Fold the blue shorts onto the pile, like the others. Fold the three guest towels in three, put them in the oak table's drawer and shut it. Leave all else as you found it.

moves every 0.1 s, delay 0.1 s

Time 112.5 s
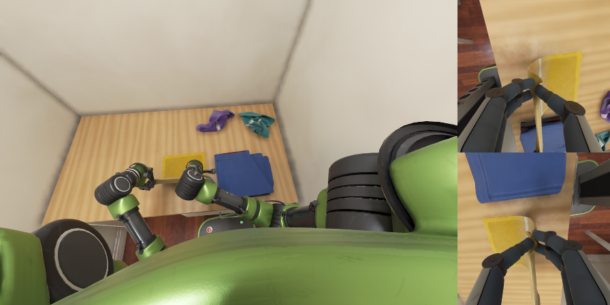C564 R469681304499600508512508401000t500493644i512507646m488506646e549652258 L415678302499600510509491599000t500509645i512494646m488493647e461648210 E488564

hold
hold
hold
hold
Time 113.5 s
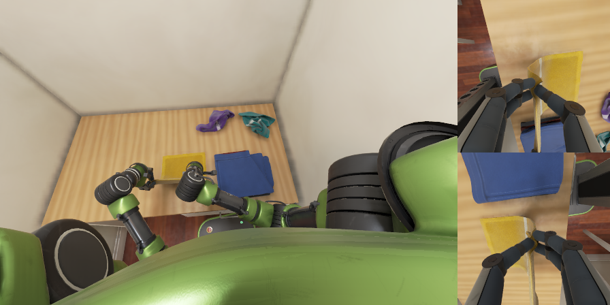C564 R469681303499600507512507401000t500493644i512507646m488506646e550652257 L415678301499600509509491599000t500509645i512494646m488493647e461648210 E488564

B456506500
B458506500
B469505500
hold
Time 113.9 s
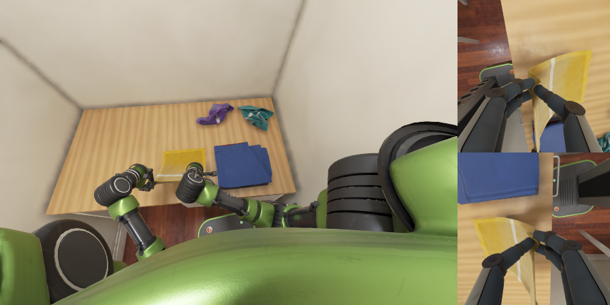C563 R469681304499600508512508401000t500493644i512507646m488506646e550652258 L415677302499600510509491599000t500509645i512494646m488493647e461648211 E488564

hold
hold
hold
hold
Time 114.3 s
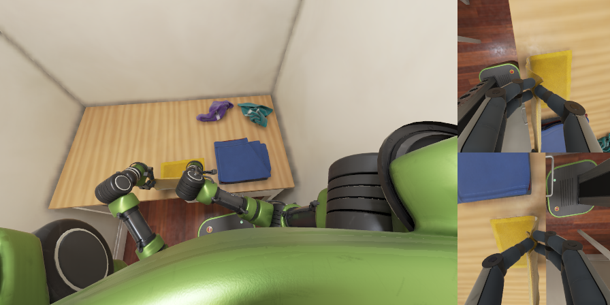C564 R469681304499600507512507401000t500493644i512507646m488506646e550652258 L415678302499600509509491599000t500509645i512494646m488493647e460648211 E488564

hold
hold
hold
hold
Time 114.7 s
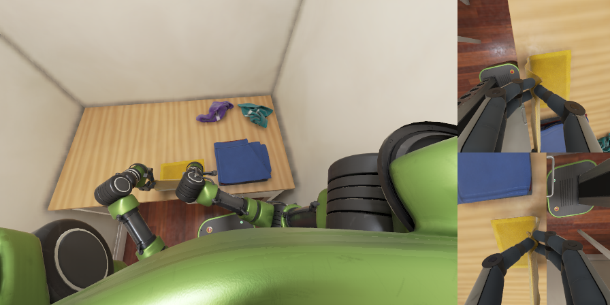C564 R469681304499600507512507401000t500493644i512507646m488506646e550652258 L415677301499600509509491599000t500509645i512494646m488493647e461648211 E488564

hold
hold
hold
hold
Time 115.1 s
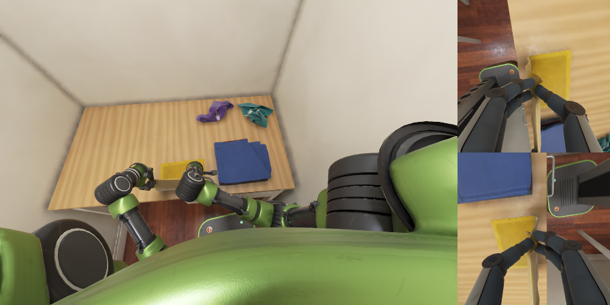C564 R469681303499600507512507401000t500493644i512507646m488506646e550652257 L415678301499600509509491599000t500509645i512494646m488493647e461648210 E488564

hold
hold
hold
hold
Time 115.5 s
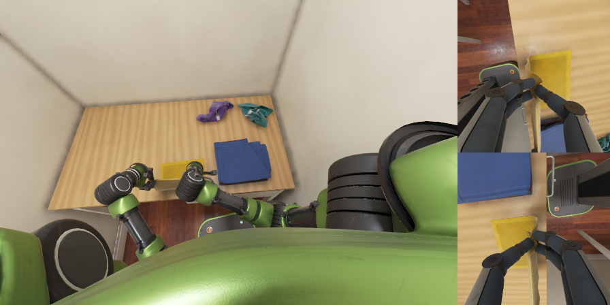C564 R469681304499600507512507401000t500493644i512507646m488506646e550652258 L415678302499600509509491599000t500509645i512494646m488493647e461648211 E488564

hold
hold
hold
hold
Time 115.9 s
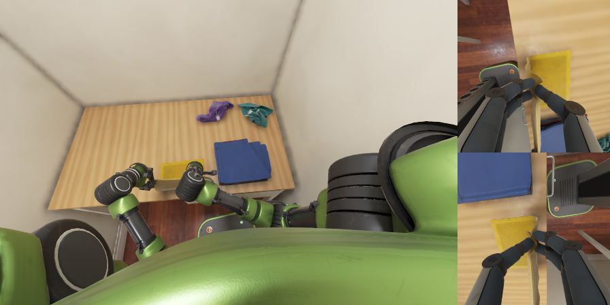C564 R469681304499600507512507401000t500493644i512507646m488506646e550652257 L415678302499600509509491599000t500509645i512494646m488493647e461648210 E488564

hold
R500498501 L501498501
R500495504 L500496503
R500490509501500500500 L500491507
R499485514 L499487511501500500500
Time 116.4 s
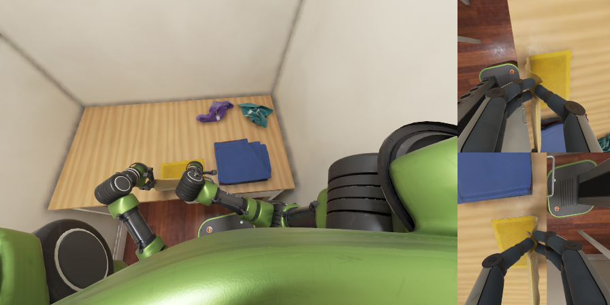C564 R469681304499600507512507401000t500493644i512507646m488506646e549652258 L415677302499600509509491599000t500509645i512494646m488493647e460648211 E488564

R498479521502500500500 L498482516
R497474526 L498478521502500500500
R497470530502500501500 L497474524
R497469531502500501500 L498473526502500500500
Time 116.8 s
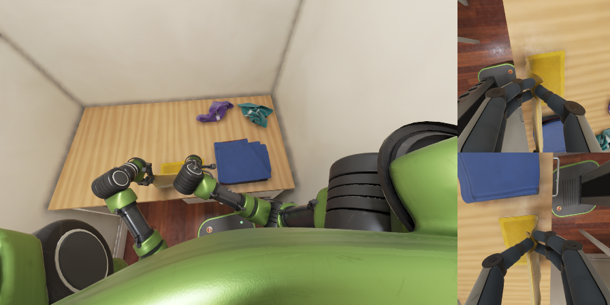C564 R468675310499600508512508401000t500493644i512507646m488506646e546652259 L415673307499600510509490599000t500509645i512494646m488493647e456650215 E488564

R498468532503500500500 L497472527
R497468532503500500500 L497472527
R497468532 L497472528502500500500
R497469532502500500500 L497472528
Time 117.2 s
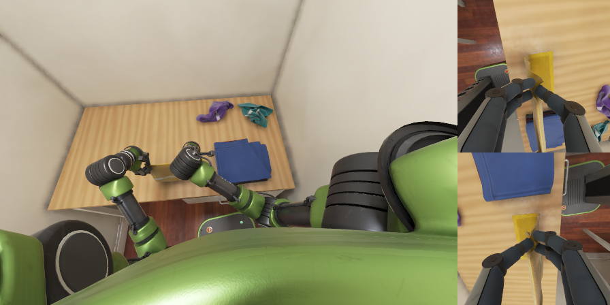C564 R467666320499599511512511401000t500493644i512507646m488506646e539651263 L414664315499599511509489599000t500509645i512494646m488493647e450652225 E488564

R498469532503500500500 L498471529502500501500
R498469532 L498471529502500501500
R498468532504500501500 L498469529503500501500
R497467531505500501500 L497468529505500500500
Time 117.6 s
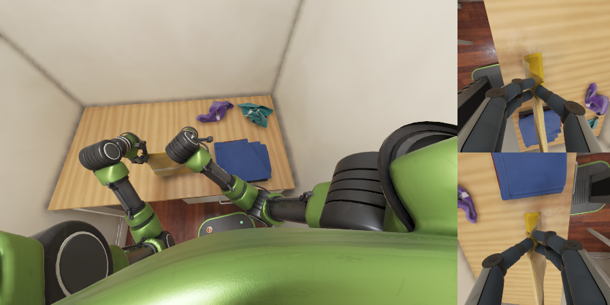C564 R466655332499599513512513402000t500493644i512507646m488506646e530648270 L413655325498599513509487599000t500509645i512494646m488493647e442652239 E488564

R497465531506500501500 L497466530505500500500
R497464531506500501500 L497465530506500501500
R498464531506500501500 L497464531506500501500
R498465531506500501500 L497464531507500501500
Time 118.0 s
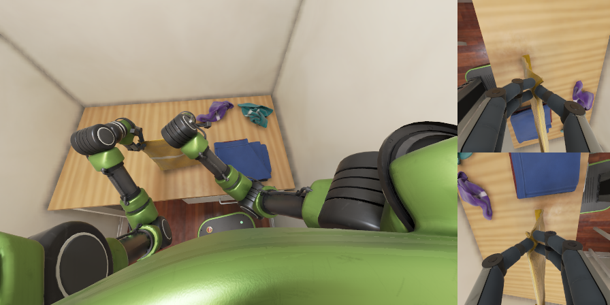C564 R464644342498598519511519402000t500493644i512507646m488506646e523645277 L411644335498598519509482598000t500509645i512494646m488493647e437650251 E488564

R498468532507500501500 L497466533507500501500
R497471533507500501500 L497470533507500501500
R497477535507500501500 L497477535506500501500
R497482536506500501500 L497482536505500501500
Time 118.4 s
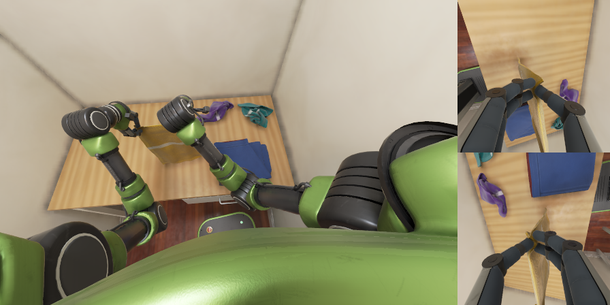C564 R463634352497597525511526404000t500493644i512507646m488506646e518641283 L410634346497597526510475596000t500509645i512494646m488493647e433647261 E488564

R497488538 L496488538504500500500
R497492540503500500500 L496491540503500500500
R497494537 L496494537
R498496532502500500500 L497496532502500501500
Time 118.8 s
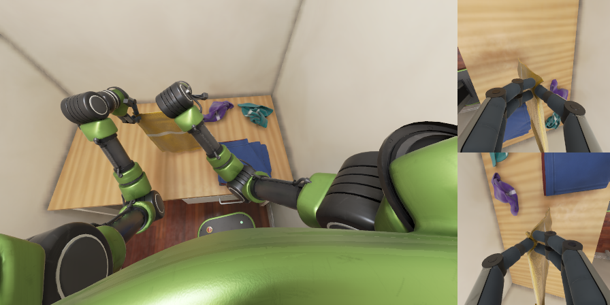C564 R462631365497596529511529405000t500493644i512507646m488506646e515637289 L408630358497596529510471595000t500509645i512494646m488493647e431643270 E488564

R499497523 L498497524
R500498515 L500498515
R500499508 L500498508
R501499503
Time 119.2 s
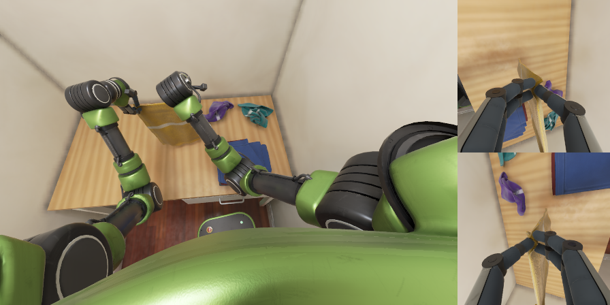C564 R461630372497595530511530405000t500493644i512507646m488506646e514635292 L408630366496595530510470595000t500509645i512494646m488493647e430641274 E488564

hold
hold
hold
hold
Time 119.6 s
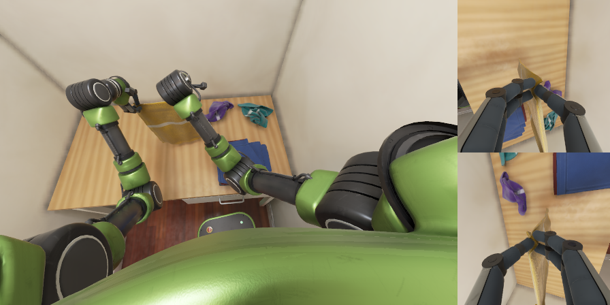C564 R461630373497595530511531405000t500493644i512507646m488506646e514635292 L408630367496595530510470595000t500509645i512494646m488493647e430641274 E488564

R503499499 L502499499
hold
hold
hold
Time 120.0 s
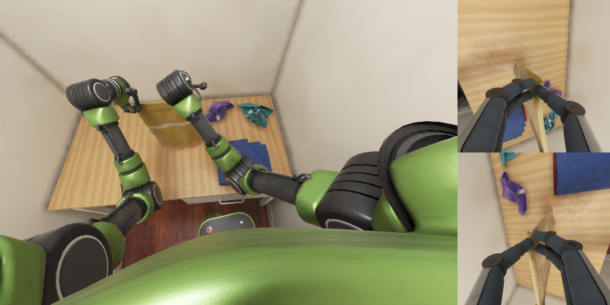C564 R461630373497595531511531406000t500493644i512507646m488506646e514635292 L408630367496595530510470595000t500509645i512494646m488493647e430641274 E488564

hold
hold
hold
R502501499 L501501498
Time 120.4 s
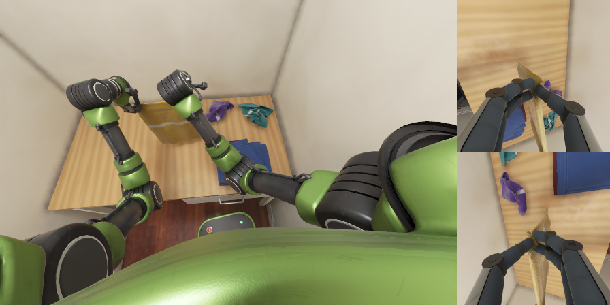C564 R461630373497595531511531405000t500493644i512507646m488506646e514635292 L408630367496595530510470595000t500509645i512494646m488493647e430641274 E488564

R502504498 L502504497
R502509496499500500500 L502509495499500500500
R502515493 L502514493
R503521490498500500500 L502520490498500499500
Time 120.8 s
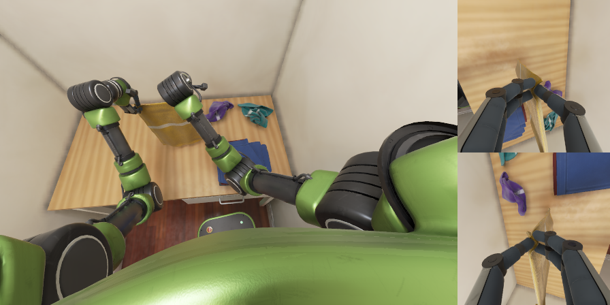C564 R461632373497595530511530405000t500493644i512507646m488506646e515636291 L408632366496595530510471595000t500509645i512494646m488493647e431642272 E488564

R503525486497500500500 L502524487497500499500
R504525483496500500500 L503526482496500499500
R504525479 L504525479
R504523476497500500500 L504523475497500500500
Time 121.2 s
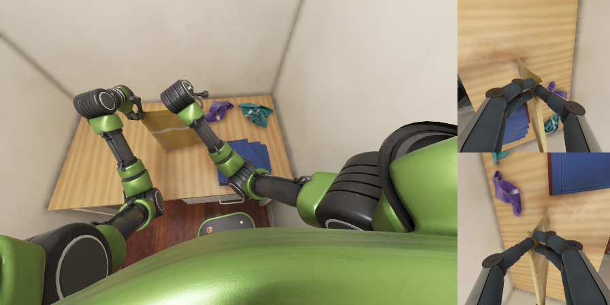C564 R462639369497596527511527404000t500493644i512507646m488506646e518639287 L408639362497596527510474596000t500509645i512494646m488493647e433645266 E488564

R505522472497500500500 L504521473497500500500
R505521471496500499500 L505520471496500500500
R505521471496500499500 L505521471496500500500
R505521471496500499500 L505521471496500500500
